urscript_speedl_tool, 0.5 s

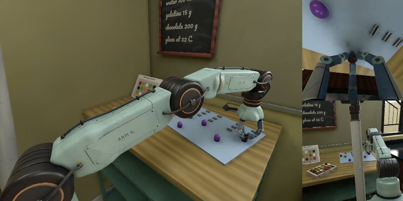R 399 414 570, 5 100 2, 89 -6 45, 22, tips 0 -19 147, 16 9 147, -16 10 147. Base. Camera 454, -1 39 92, 100 3 0

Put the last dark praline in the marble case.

speedl(in_tool([0.020, -0.014, -0.104, 0.00, 0.00, -0.02]), a=5)
rq_move(243)
set_thumb([0.000, 0.000, 0.000])
set_index([0.000, 0.000, 0.000])
set_middle([0.000, 0.000, 0.000])
set_base([0.000, 0.000, 0.000])
